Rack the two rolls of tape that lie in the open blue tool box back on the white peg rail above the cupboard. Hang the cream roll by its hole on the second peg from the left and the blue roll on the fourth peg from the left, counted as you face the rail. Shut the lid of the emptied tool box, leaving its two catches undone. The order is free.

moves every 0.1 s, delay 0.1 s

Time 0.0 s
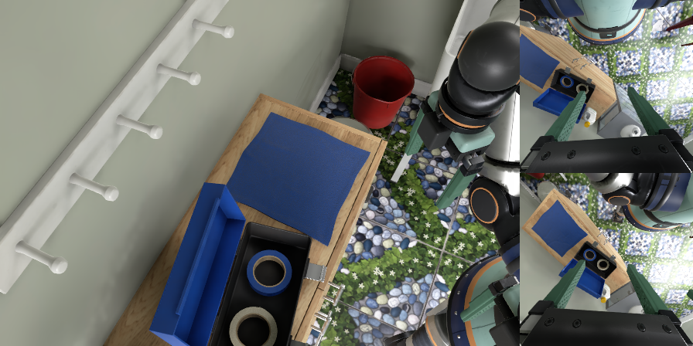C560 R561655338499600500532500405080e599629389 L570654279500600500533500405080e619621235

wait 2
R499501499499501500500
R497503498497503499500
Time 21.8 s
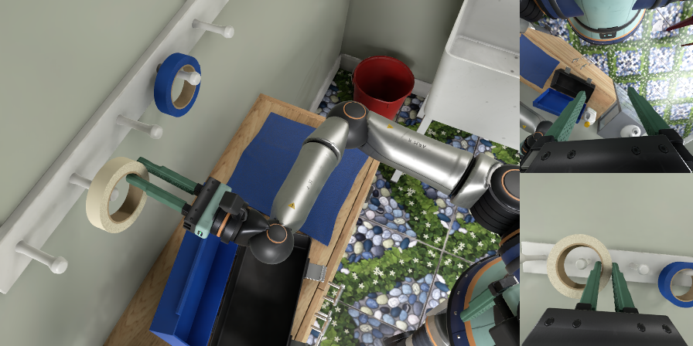C560 R453666351412479543544500590019e544686385 L570654279500600500533500406080e619621235

R479510509
R488513505
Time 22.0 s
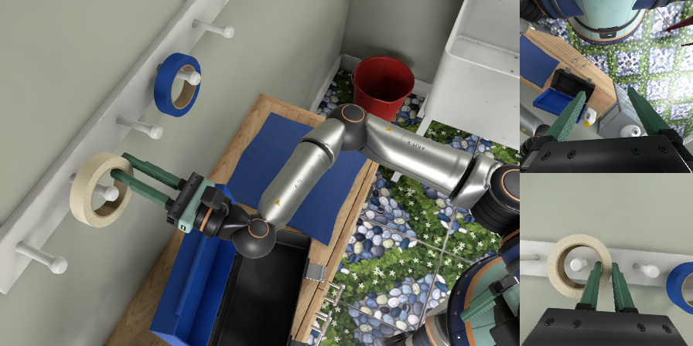C560 R447667354412479543544500590019e543687384 L570654279500600500533500406080e619621235

R495514502
R499514500
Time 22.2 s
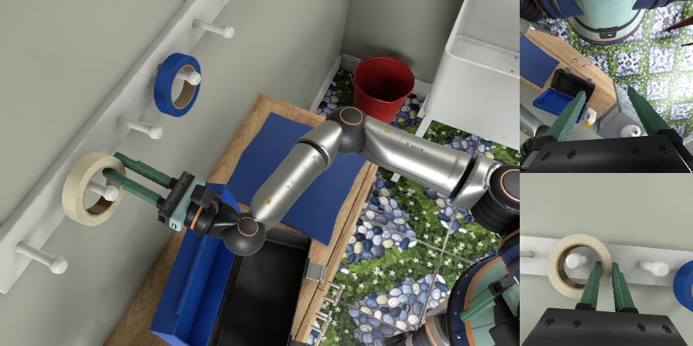C560 R444670355412479543544500590019e543688383 L570654279500600500533500406080e619621235

R501508499
R501503499
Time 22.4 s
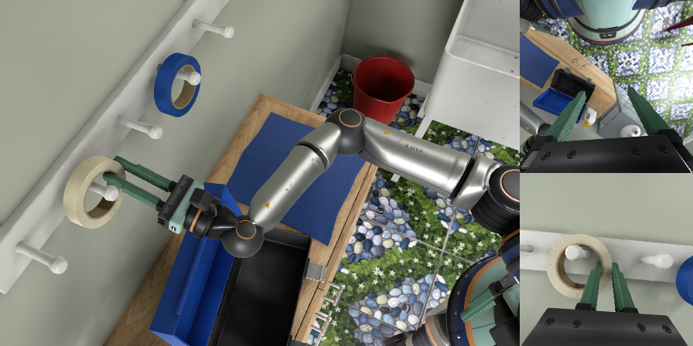C560 R443673355412479542543500590019e543689383 L570654279500600500533500406080e619621235

hold
hold
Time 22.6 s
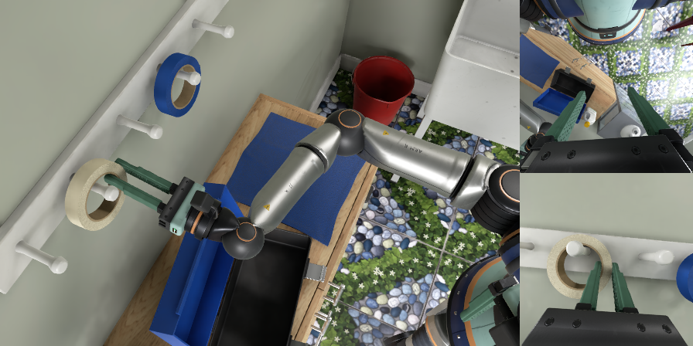C560 R443674355412479542543500590019e543690383 L570654279500600500533500406080e619621235

R500500500500500500523
hold
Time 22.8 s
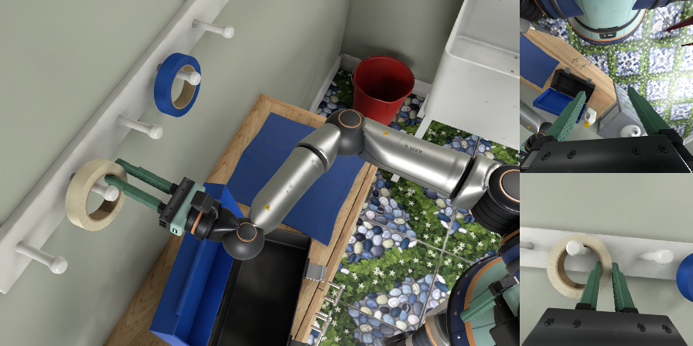C560 R443674355412479542543500590019e543690383 L570654279500600500533500406080e619621235

hold
hold
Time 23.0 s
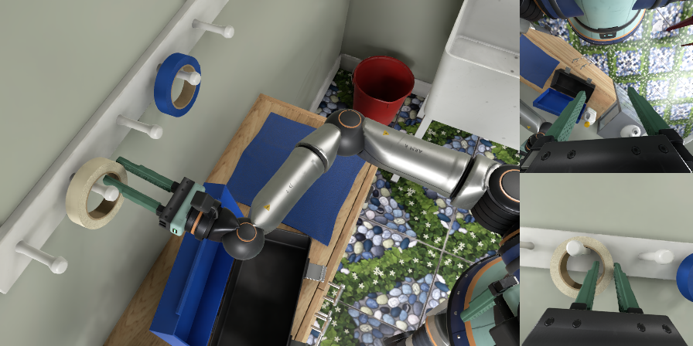C560 R444674355412479542543500590031e543690383 L570654279500600500533500406080e619621235

hold
hold
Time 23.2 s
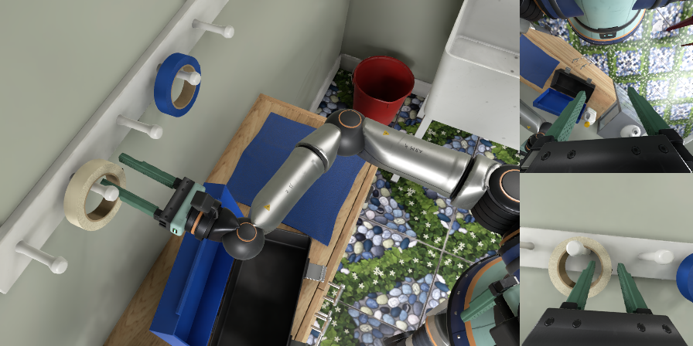C560 R444674355412479542543500590042e543690383 L570654279500600500533500406080e619621235

R502499499
R511498495
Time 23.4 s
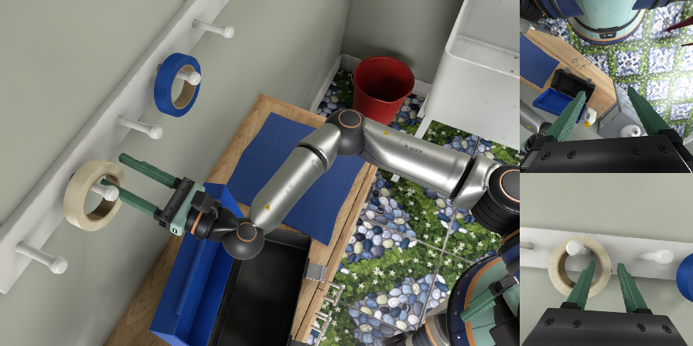C560 R443674355412479542543500590042e543690383 L570654279500600500533500406080e619621235

R522497490
R534496484499501500500e502495503
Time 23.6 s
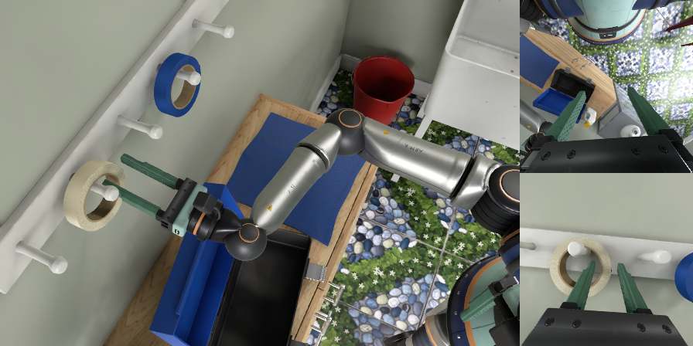C560 R446673354412479542543500590042e543690384 L570654279500600500533500406080e619621235

R541497481497502499538
R535507486492503498500
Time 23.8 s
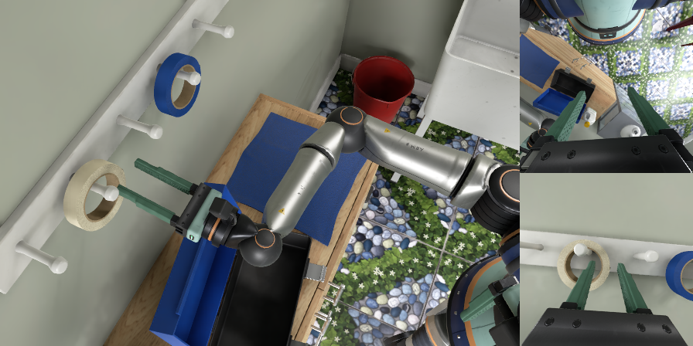C560 R453672351412480543544501590042e544689385 L570654279500600500533500405080e619621235

R526517492486505496500
R515523498483507495500
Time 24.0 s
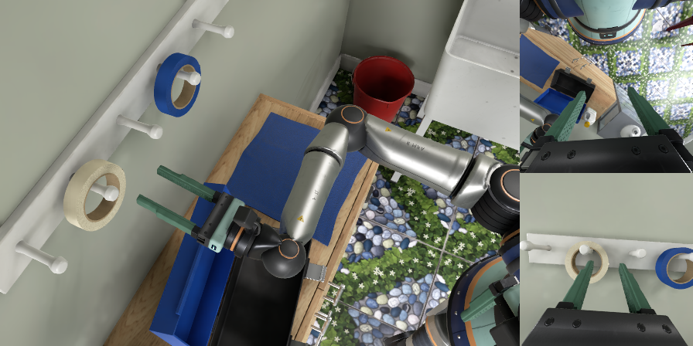C560 R461673347413483545545505589052e543689384 L570654279500600500533500406080e619621235

R509524501483507495500
R507524502483507495500
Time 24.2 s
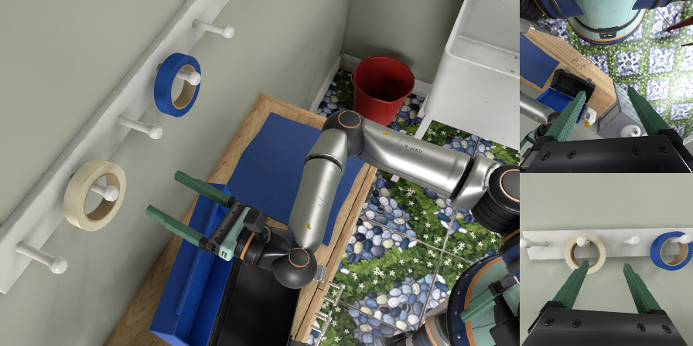C560 R465678347414493551550514585070e542690382 L570654279500600500533500406080e619621235

R508525502482507495500
R508525501482507495500
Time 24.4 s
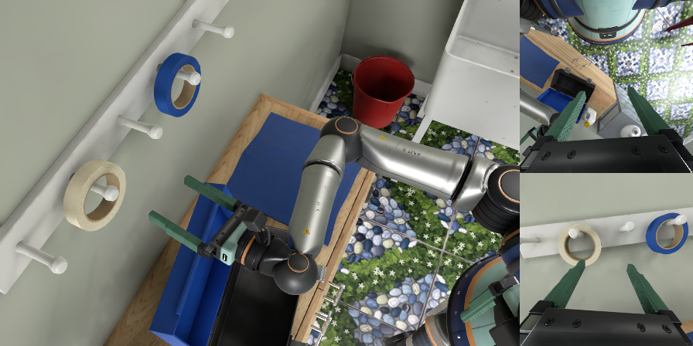C560 R466684347417503556555523580080e541692380 L570654279500600500533500406080e619621235

R508524501483507495500
R508524501483507495500e498506494
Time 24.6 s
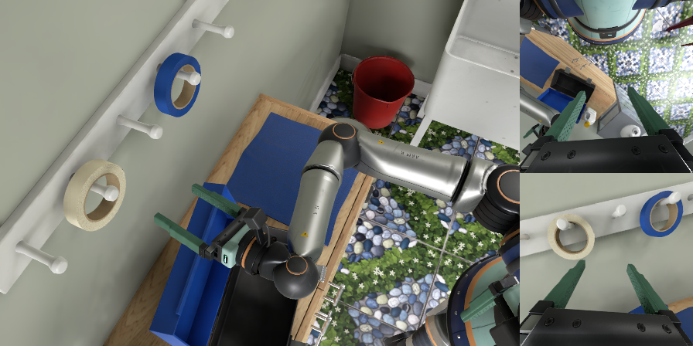C560 R468689348420514559560532574080e540694378 L570654279500600500533500406080e619621235

R508524500483506495500e499487500
R508524501483506495500e500480503
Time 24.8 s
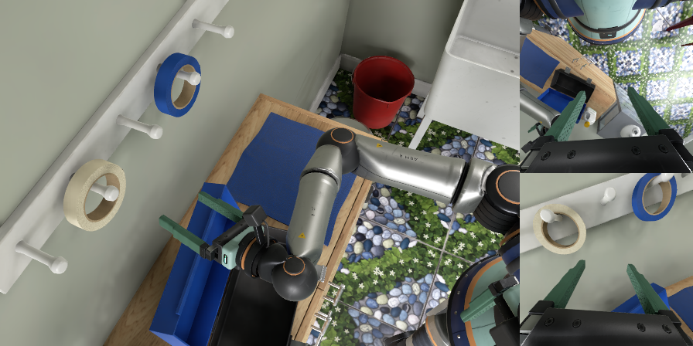C560 R470694348424524561565538566080e540695376 L570654279500600500533500405080e619621235

R508524502483508495500e501487504
R508525500483507495500e500497503
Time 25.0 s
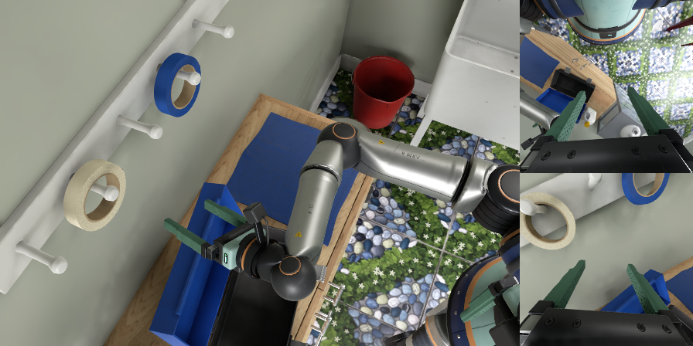C560 R472700348428534560569544557080e540691377 L570654279500600500533500406080e619621235

R508525500482506495500e502503505
R508523500482506495500
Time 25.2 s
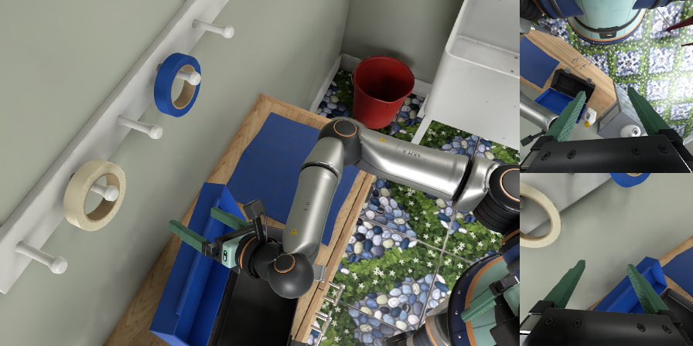C560 R474705348433545559574548547080e540690377 L570654279500600500533500406080e619621235

R509523499483507495500
R509524498483507495500
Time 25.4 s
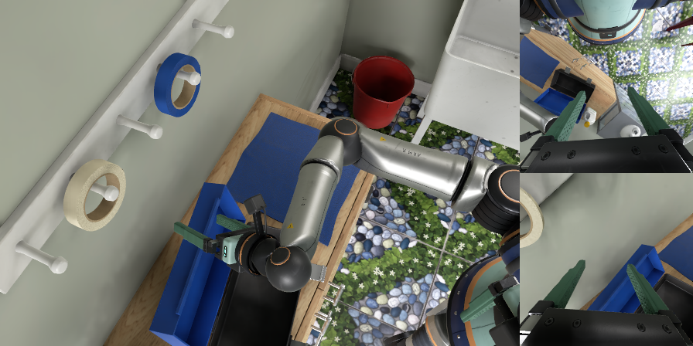C560 R475710348437555555577552537080e541691379 L570654279500600500533500406080e619621235

R508524498483506495500
R507524499483506495500
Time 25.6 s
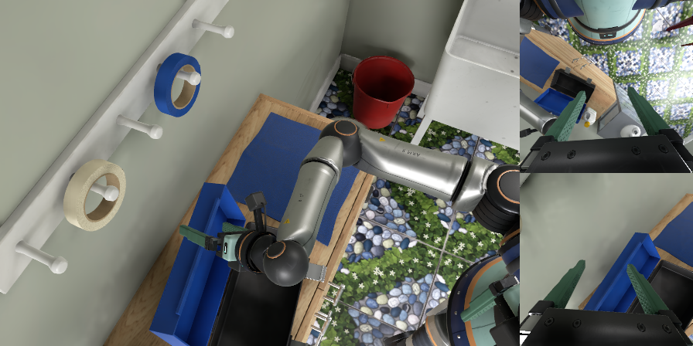C560 R478716347442564551581553526080e541693380 L570654279500600500533500405080e619621235

R506523499483506495500
R503522499482507495500
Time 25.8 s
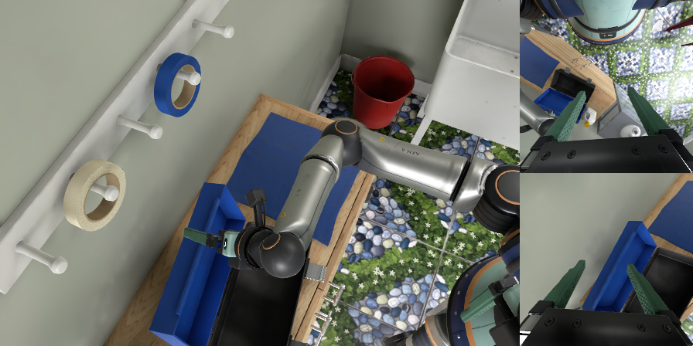C560 R479721347447572545584552515080e542696381 L570654279500600500533500406080e619621235

R499520499482507495500
R495519499483506495500
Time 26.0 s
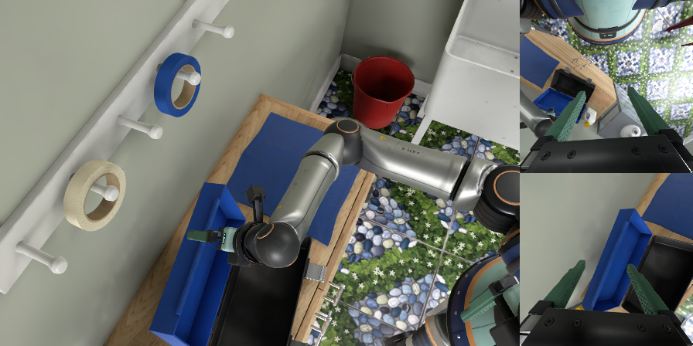C560 R480726347452579537586551504080e543698383 L570654279500600500533500406080e619621235

R492519500483506496500
R489517501484506496500
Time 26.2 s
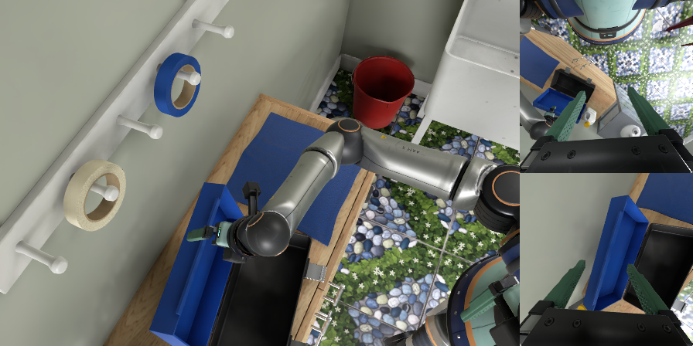C560 R479730347457585529588547493080e544700385 L570654279500600500533500406080e619621235

R488514501486505496500
R490510501489504497500
